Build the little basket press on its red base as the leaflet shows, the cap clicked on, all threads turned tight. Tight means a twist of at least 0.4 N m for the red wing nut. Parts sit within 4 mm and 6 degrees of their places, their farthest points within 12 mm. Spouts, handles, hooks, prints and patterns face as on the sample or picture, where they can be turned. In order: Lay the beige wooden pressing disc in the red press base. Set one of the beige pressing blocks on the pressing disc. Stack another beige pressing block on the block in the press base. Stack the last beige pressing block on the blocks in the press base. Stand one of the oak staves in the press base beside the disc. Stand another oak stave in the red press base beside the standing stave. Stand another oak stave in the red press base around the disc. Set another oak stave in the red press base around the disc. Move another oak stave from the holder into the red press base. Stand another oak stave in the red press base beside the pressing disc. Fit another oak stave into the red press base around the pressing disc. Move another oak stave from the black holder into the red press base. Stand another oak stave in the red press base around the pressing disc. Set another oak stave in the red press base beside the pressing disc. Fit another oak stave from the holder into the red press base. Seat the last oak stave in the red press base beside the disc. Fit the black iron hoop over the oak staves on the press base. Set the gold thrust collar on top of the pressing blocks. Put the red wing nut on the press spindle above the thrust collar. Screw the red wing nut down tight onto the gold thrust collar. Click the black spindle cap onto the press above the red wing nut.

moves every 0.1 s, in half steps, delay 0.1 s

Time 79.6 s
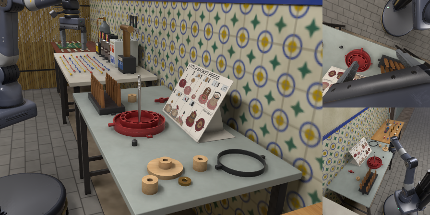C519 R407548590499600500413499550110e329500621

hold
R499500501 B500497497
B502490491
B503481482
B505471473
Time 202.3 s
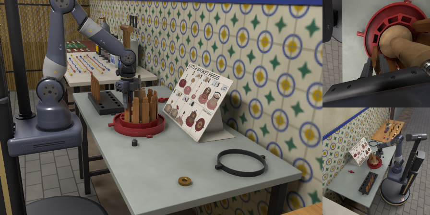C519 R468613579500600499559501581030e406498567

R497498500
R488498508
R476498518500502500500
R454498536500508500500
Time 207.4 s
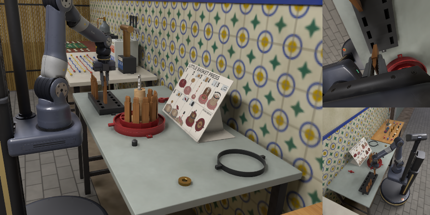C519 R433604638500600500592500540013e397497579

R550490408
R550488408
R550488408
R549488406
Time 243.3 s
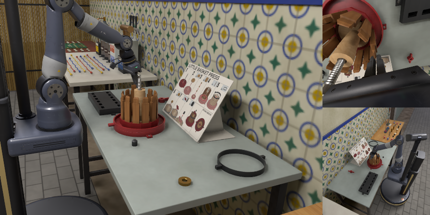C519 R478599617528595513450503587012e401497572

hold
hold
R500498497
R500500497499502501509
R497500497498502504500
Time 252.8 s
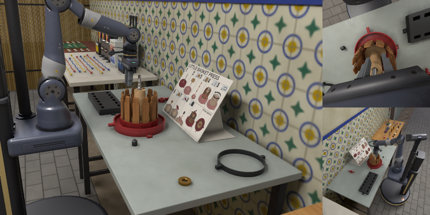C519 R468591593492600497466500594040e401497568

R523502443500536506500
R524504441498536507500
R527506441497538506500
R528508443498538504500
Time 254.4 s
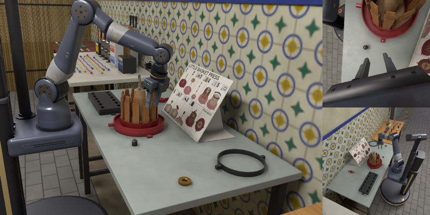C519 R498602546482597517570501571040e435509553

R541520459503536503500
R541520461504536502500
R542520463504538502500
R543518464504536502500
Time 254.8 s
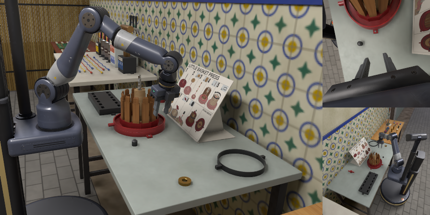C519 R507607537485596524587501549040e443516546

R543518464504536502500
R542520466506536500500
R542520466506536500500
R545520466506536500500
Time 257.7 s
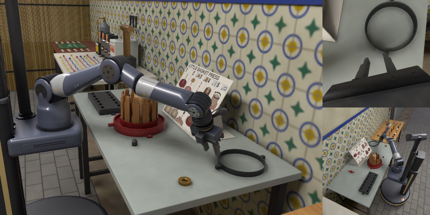C519 R556630501534589530565501424040e464557523

R523516481502534496500
R516516488502532496500
R509514492502528496500
R503508497502518496500
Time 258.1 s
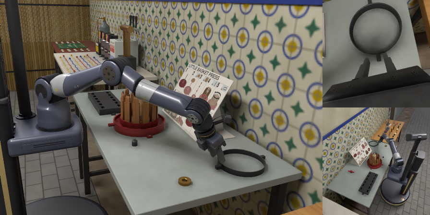C519 R560634497543588522545501411040e464556523

R500504497500512497500
hold
hold
R500506500499502499500
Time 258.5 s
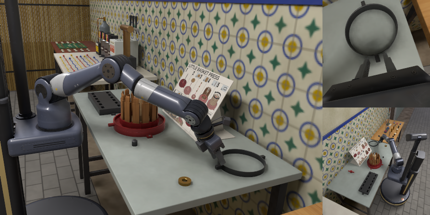C519 R560635497545587520540500408040e463555524

R501514499
R500524500
R500528500500500500485
R499524501
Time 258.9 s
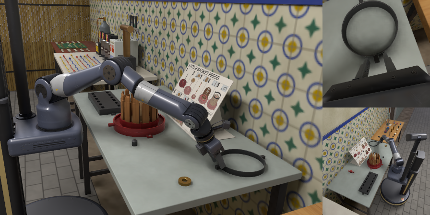C519 R561640497545587519539500408037e464558523

R499514501
hold
R497500500
R497498500500500500481
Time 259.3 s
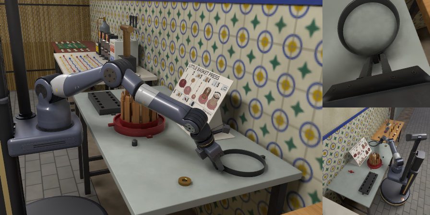C519 R561642497545587519539500408025e465559523

hold
hold
hold
R499494501
R499480501
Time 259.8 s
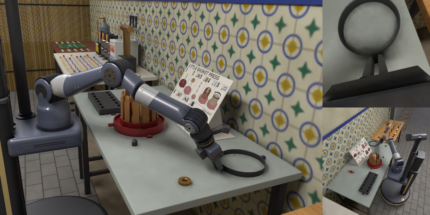C519 R561642497545587519539500408014e465559523

R494462503499496499500
R481434509500488497500
R463414519502482496500
R447408528502482496500
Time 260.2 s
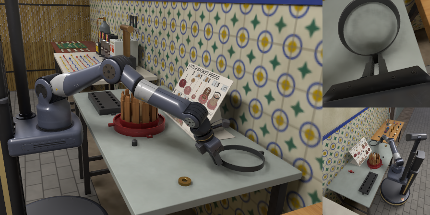C519 R558632498543587522545500411014e461549524

R434414532501482499500
R427418536501480499500
R427422539501480499500
R428422541501476499500
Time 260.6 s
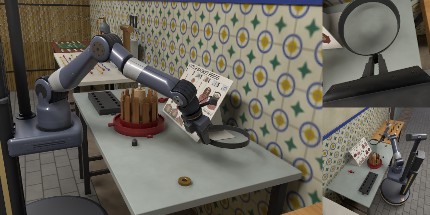C519 R544615505540587528558500418014e450530529

R428420541501474499500
R432420542501470499500
R438418548501466499500
R445424552501464499500
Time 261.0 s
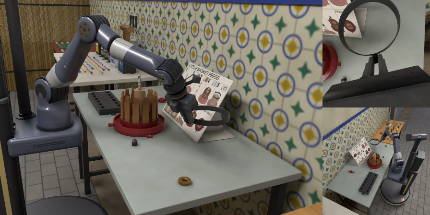C519 R529598514533587536574500433014e439517534

R449430557501464499500
R453436564503464500500
R456440570503464500500
R457446574503464500500
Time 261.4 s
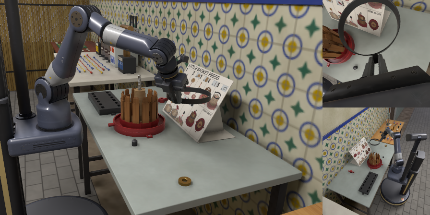C519 R518583527522587544590500456014e432510541

R457452577501464499500
R456460581501462499500
R454468582503462500500
R453474587503464500500
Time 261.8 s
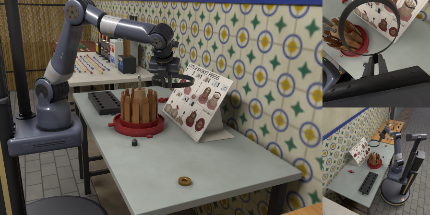C519 R509574543509587548599500483014e426505549

R450482586503464500500
R446492585503464500500
R449504579504464502500
R454514568504464502500
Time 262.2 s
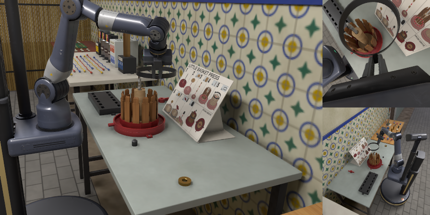C519 R498572562495587548599500510014e420502556

R463522554503464500500
R474526533503470500500
R484528518503476500500
R493538507501486501500
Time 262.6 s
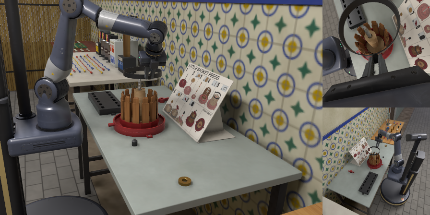C519 R491577572483587546594500535014e421502559

R499550501501494501500
R499560499504498502500
R499564499
R499552499
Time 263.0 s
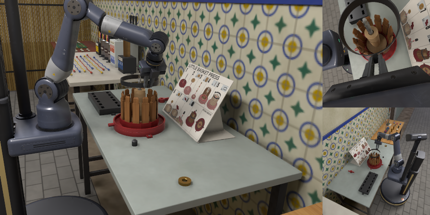C519 R490589572480587545592500540014e426504558

R497532500
R497512500
hold
hold
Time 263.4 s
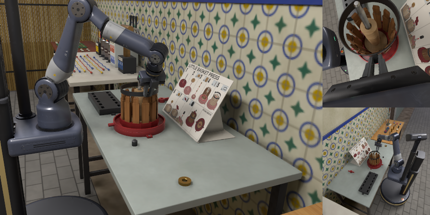C519 R490596572480587545592500540014e428505558

R501500499
R504504496501502501500
R503508497
R500510500501500501500
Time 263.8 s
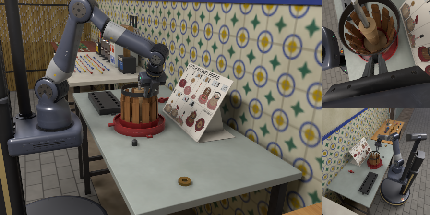C519 R491597572480587545592501539014e429506557

R496516501
R494522503500500500500
R496526501
R499526501
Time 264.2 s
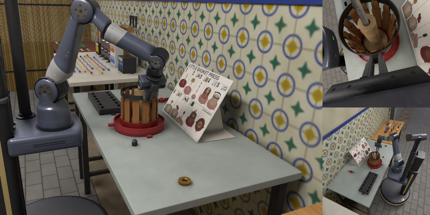C519 R490601572479586546592501540014e431507557

R500520503496500498500
R500516503494500497500
hold
hold
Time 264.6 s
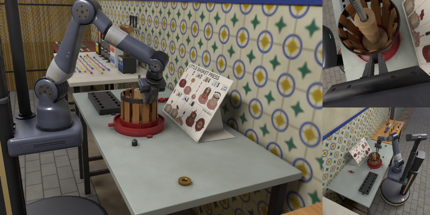C519 R490604572480587544592501540014e431507557

R499504501496502498527
hold
hold
hold
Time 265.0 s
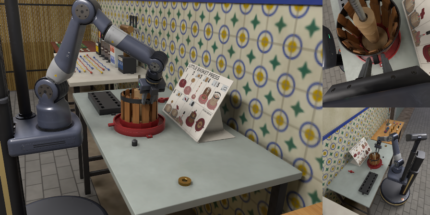C519 R490605573480588543592501539037e431507558

hold
hold
R500496500
R499482499503500500500
R499466499504498502500
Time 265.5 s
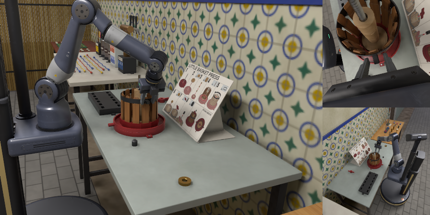C519 R490605573481588543592501539041e431507558

R500464497501500501500
R502474493499504501500
R509494475494510497500
R520514451490516496500
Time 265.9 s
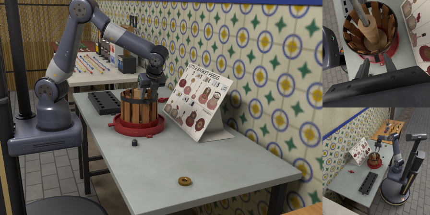C519 R491598571481588543593502538041e428505557

R526530428489518497500
R533538410487518495530
R536540405487518495500
R536538405487518498500
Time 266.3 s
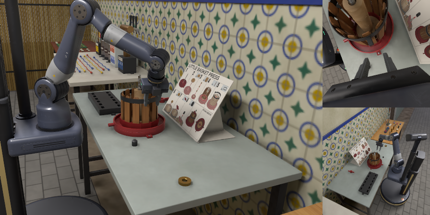C519 R497605555489592538597501525051e433509551

R535538403487518498500
R535536403486516497500
R535534403486516497500
R535536403487518498500
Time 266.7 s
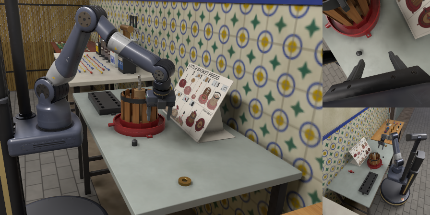C519 R505613534495595530599502512071e441516542

R535536403486518500500
R534534405484518498500
R535534403484518498500
R535534403486518500500
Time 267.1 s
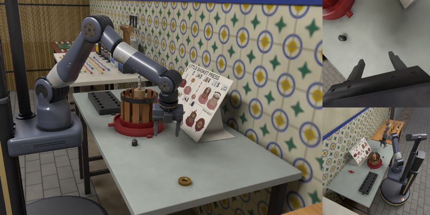C519 R513621512499598521600502498071e448525533

R535534403487518501500
R532532403487516501500
R534532405487516501500
R532532406487518501500
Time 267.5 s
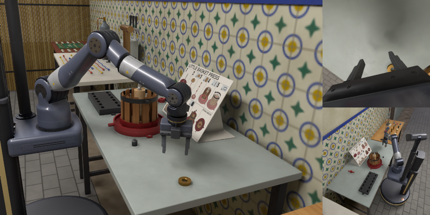C519 R521629491500599512599502485071e455540523

R527532419486518500500
R521530435487516501500
R512524464490512501500
R503516486493508501500
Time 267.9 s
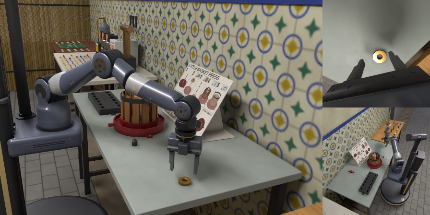C519 R526636474499600503596502472071e459553518

R500504497494504500500
hold
hold
hold
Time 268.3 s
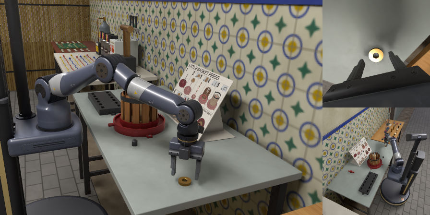C519 R527637473499600500595501470071e459553518

R500512503
R501524504501500499485
R501526504
R500520500
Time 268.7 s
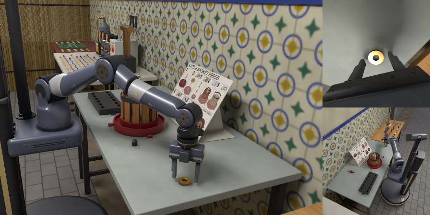C519 R527641474499600500595501470062e460555518

R499512501
hold
hold
R499498501500500500483
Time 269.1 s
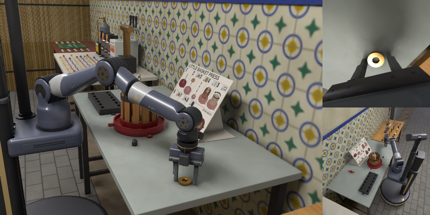C519 R527643474499600501595501470056e460556517

hold
hold
hold
R499494499
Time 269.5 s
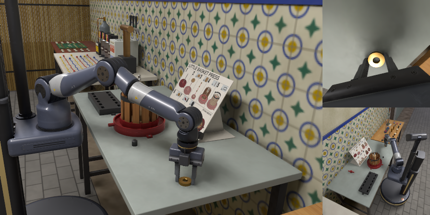C519 R527643474499600501595501470044e460556517

R497482500
R497466506499500499493
R489446527500500500504
R479432550
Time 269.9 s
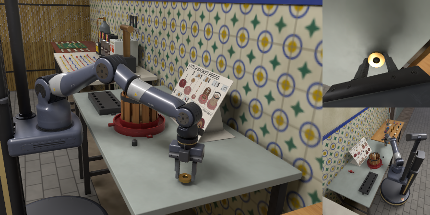C519 R526637476499600500595501470044e459551519

R470432570
R467440581
R465448585
R464448590
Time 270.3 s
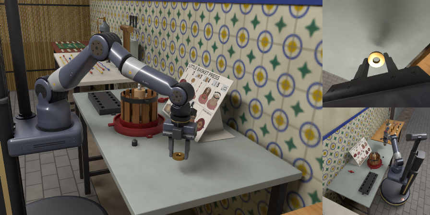C519 R520624492500600500595501470044e452531530

R464450587
R464450587
R465450588
R465450588
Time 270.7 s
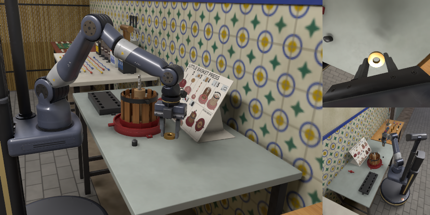C519 R512613512500600500595500470044e442517541

R465450585
R465448585
R465446585
R465446585
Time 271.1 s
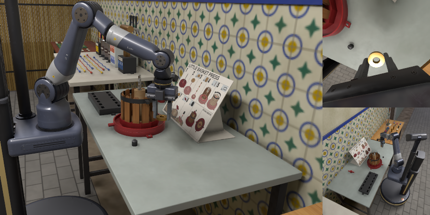C519 R505602530500600500595500470044e431507552

R465446585
R465448585
R465448585
R465450585
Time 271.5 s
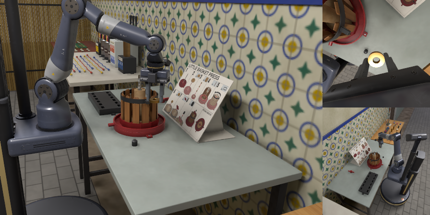C519 R497591549500600500595500470044e419501560

R465452585
R465456588
R467460590
R467462593
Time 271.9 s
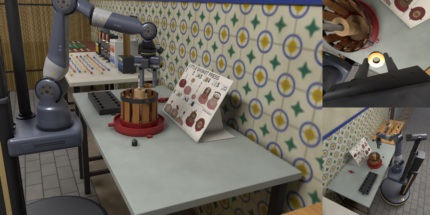C519 R490581569500600500595500470044e409498565

R467466593
R469472593
R472480584
R477488569
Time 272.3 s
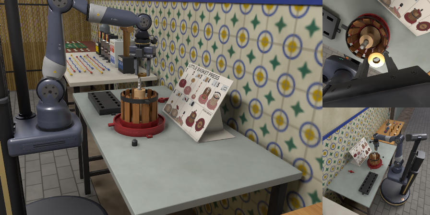C519 R483575589500600499595500470044e403497568

R483496546
R491502525
R497504511
hold
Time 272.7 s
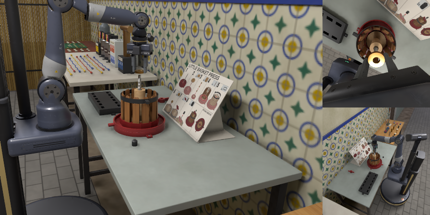C519 R481575596500600500595500470044e403497569

hold
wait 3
R500498497
R502500496
hold
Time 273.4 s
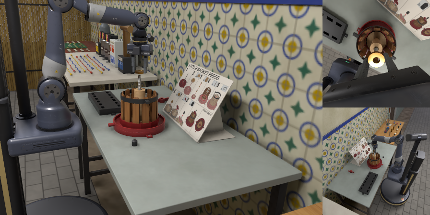C519 R481575596500600500595500470044e403497569

hold
hold
R499510501
R499522501
R499532501
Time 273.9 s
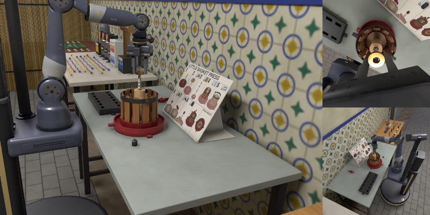C519 R481578596500600500595500470044e404497569

R499540499
R499552499
R499558499
R500550500
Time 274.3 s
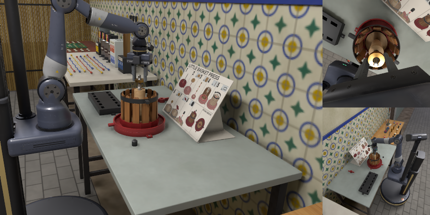C519 R481589596499600500595500470044e407498570

R499536499
R499524499
R499516499
hold
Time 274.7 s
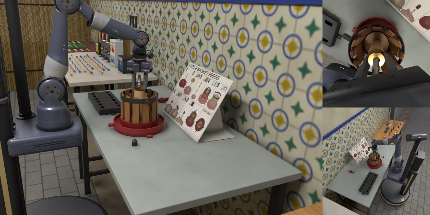C519 R481596596500600500595500470044e409498571

hold
hold
R500500500500500500520
hold
hold
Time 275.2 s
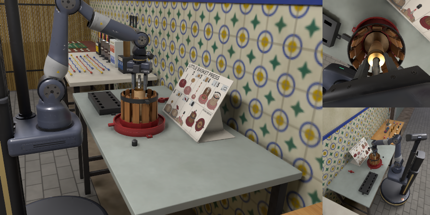C519 R481596596500600500595500470050e409498571

hold
hold
hold
R500492497
R500478497
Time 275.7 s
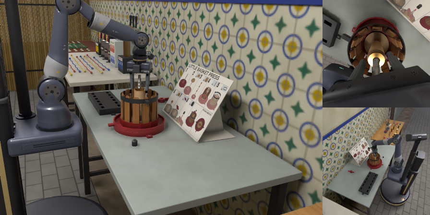C519 R481596596499600500595500470064e409498571

R501474507500502500500
R506484524504504499500
R516494548506506497500
R526502577506506497500
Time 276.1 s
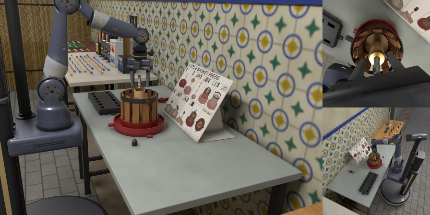C519 R482592600500600502595500468064e410499572

R530510596507506499500
R530518604509506497500
R530524604507506496500
R527530601507506496500
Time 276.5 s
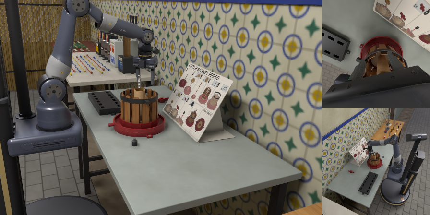C519 R488595621502600506593500464064e420503582

R526538600509506497500
R524542598509504497500
R526546597507504496500
R526548594507506496500
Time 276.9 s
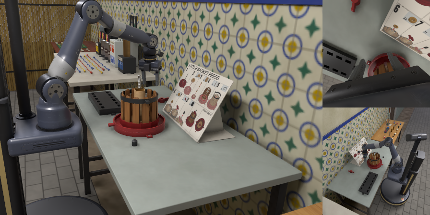C519 R494604643504599511592500460064e429511594

R526548594507506496500
R530548596507504496500
R532546594506504497500
R530546593506504497500
